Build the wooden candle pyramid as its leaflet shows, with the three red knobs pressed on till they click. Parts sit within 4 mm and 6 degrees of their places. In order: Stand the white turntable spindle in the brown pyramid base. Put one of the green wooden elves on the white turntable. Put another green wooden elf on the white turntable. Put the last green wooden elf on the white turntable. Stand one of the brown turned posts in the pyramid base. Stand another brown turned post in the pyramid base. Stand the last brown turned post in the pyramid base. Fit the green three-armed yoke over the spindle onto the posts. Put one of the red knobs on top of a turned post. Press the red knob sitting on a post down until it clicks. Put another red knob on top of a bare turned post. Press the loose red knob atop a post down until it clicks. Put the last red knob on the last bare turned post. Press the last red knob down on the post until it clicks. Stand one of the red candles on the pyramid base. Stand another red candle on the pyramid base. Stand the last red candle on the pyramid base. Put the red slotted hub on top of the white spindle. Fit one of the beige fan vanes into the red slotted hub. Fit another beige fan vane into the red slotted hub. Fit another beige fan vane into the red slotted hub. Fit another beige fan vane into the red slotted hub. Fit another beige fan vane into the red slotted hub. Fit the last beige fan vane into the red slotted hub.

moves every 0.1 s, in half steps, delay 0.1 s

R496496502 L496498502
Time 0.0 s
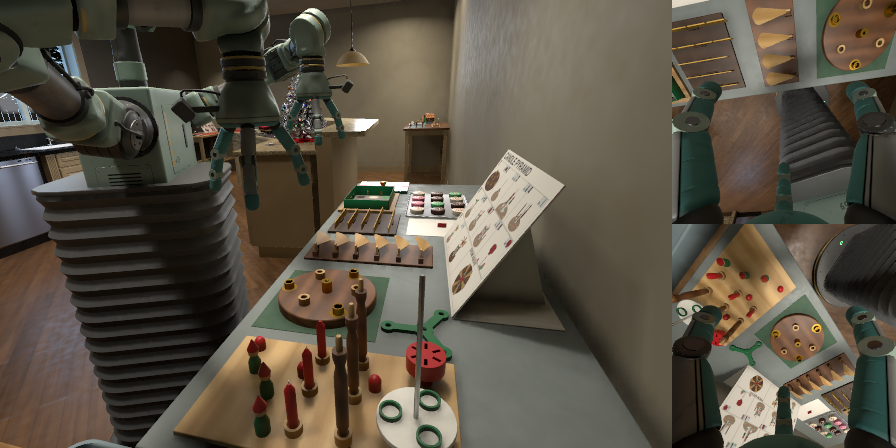C518 R468527382500600500490500599143t500418647i571541647m429541647e412474340 L487518478500600500511500401142t500582647i571459647m429459647e461467542

hold
hold
R498498502
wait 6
B502498495
B506492482
B512483465
B518475449
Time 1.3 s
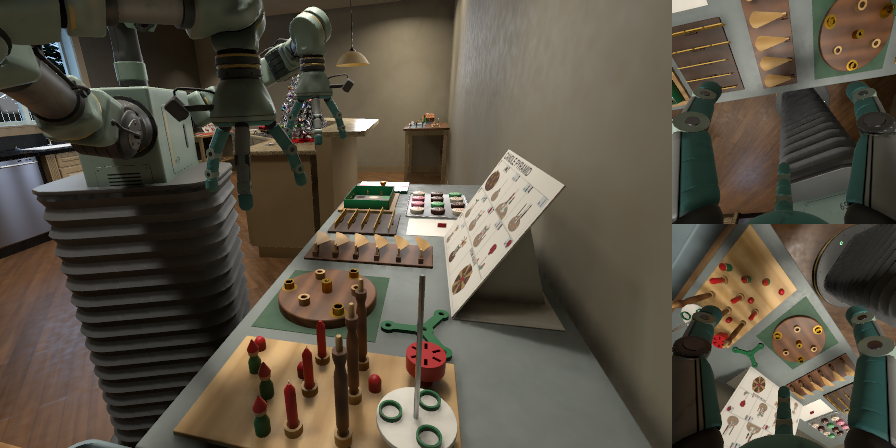C518 R466526377500600500494500600143t500418647i571541647m429541647e408474336 L489517471500600499507499400142t500582647i571459647m429459647e466467535

B523469437
B525465429
B525464428
B523467432
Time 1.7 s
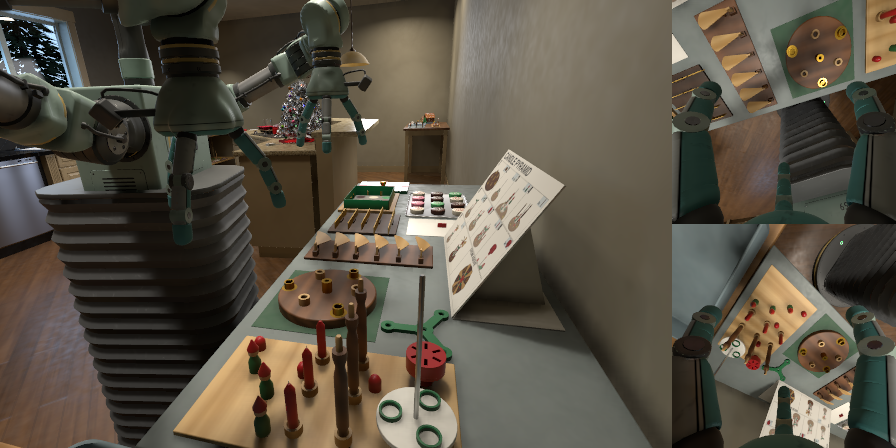C518 R457527347500600500513500599143t500418647i571541647m429541647e392474320 L498518435499600500488500401142t500582647i571459647m429459647e486467505

B519472441
B515479455
B509487473
hold
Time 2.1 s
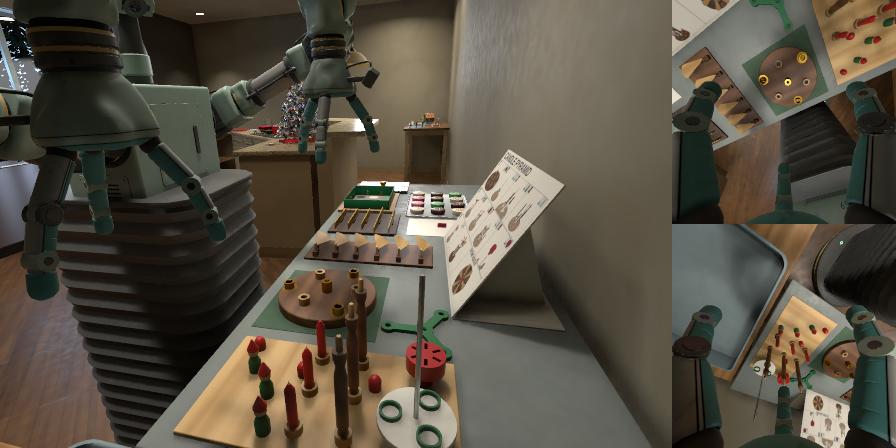C518 R445527328500600501526499597143t500418647i571541647m429541647e378474310 L497518410500600501475501403142t500582647i571459647m429459647e496467482

L502498510
hold
hold
hold
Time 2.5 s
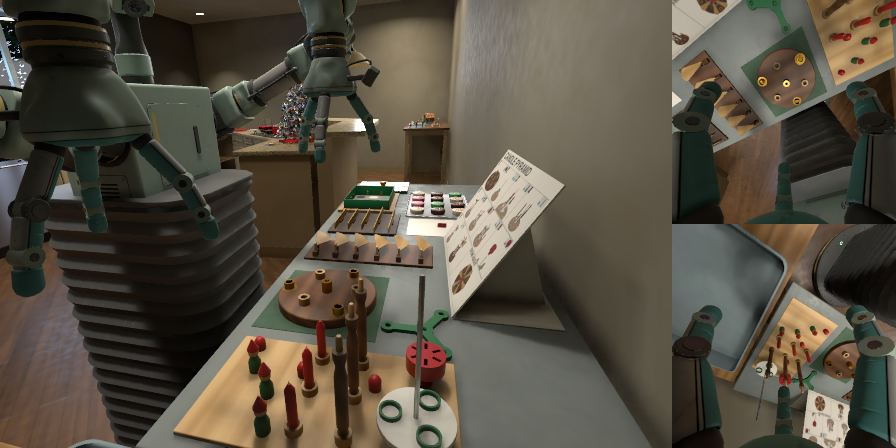C518 R445526330500600500526500597143t500418647i571541647m429541647e378474310 L498517412500600500475500403142t500582647i571459647m429459647e496467482

hold
hold
hold
hold
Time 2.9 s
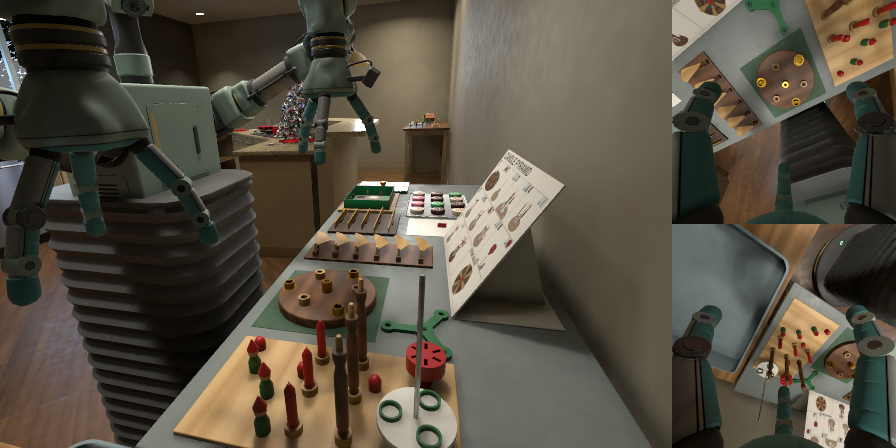C518 R445527328500600500526500597143t500418647i571541647m429541647e378474310 L498518410500600500475500403142t500582647i571459647m429459647e496467481

hold
hold
hold
hold
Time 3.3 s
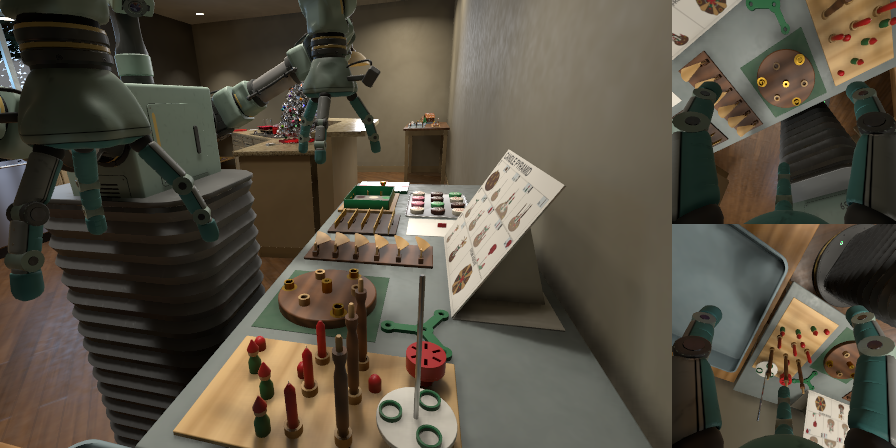C518 R445527329500600500526500597143t500418647i571541647m429541647e378474310 L498518411500600500475500403142t500582647i571459647m429459647e496467481

hold
R498496502
R498496498502500498500
R498496494504500496500
R497496486506502494500
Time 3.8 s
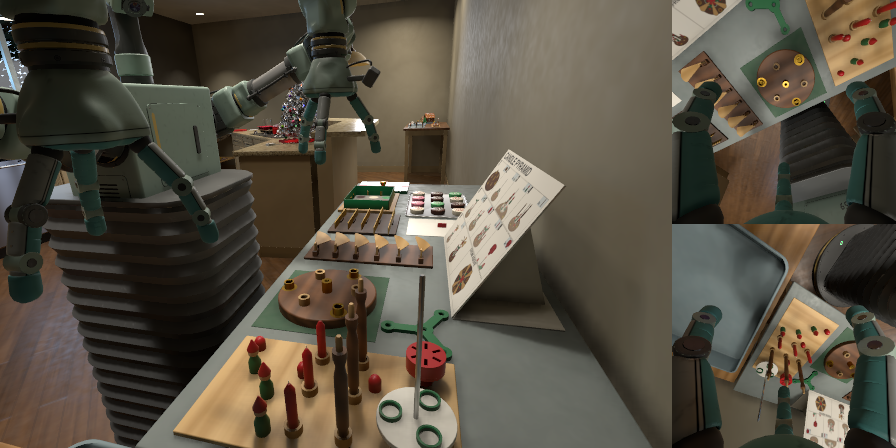C518 R446527329500600501526499597143t500418647i571541647m429541647e377475310 L498518411500600500475500403142t500582647i571459647m429459647e496467481

R495496482506502492500e484518497
R497496478508502490500e478524495
R497498476510500490500e478526495
R499498474512500488500e478534493
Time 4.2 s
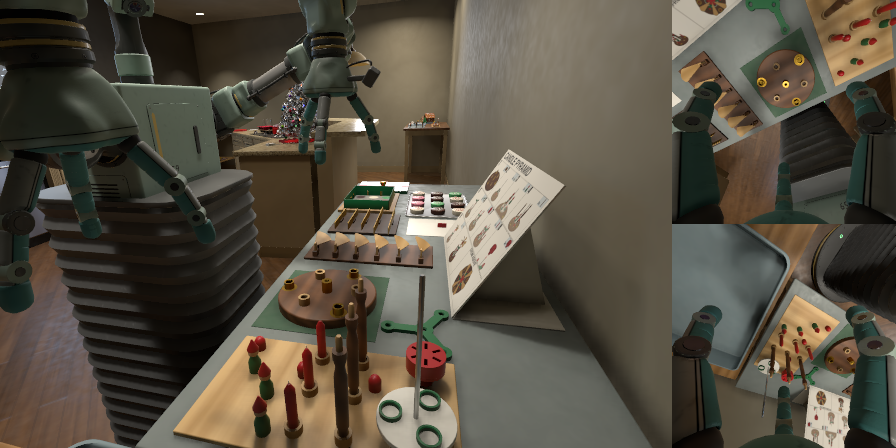C518 R446527325505600504527494596143t500418647i571541647m429541647e374479309 L498518411500600500475500403142t500582647i571459647m429459647e496467481

R499502470513498485500e478540493
R501504468513498483500e478550491
R505508468515496481500e482556491
R509510468515496481500e486560491
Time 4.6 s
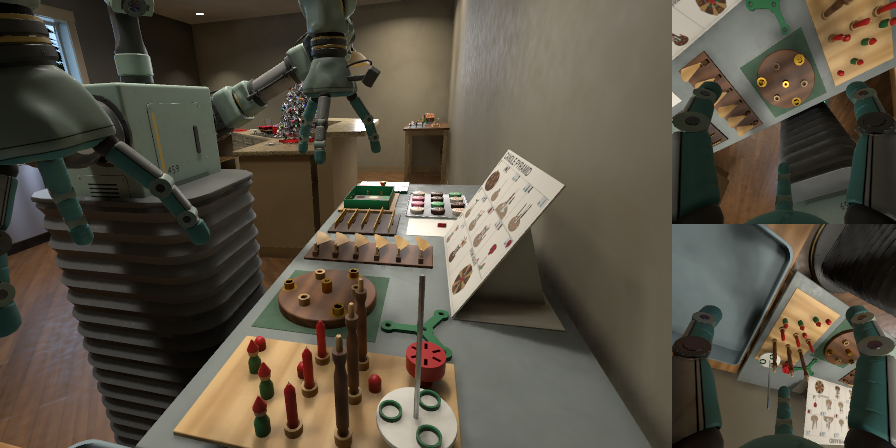C518 R446527321512599512525485596143t500418647i571541647m429541647e370486308 L498518411500600500475500403142t500582647i571459647m429459647e496467481

R513514467517494479500e494566490
R517518471517492477500e500572490
R523520475519488477500
R531524479519484475500e516574491
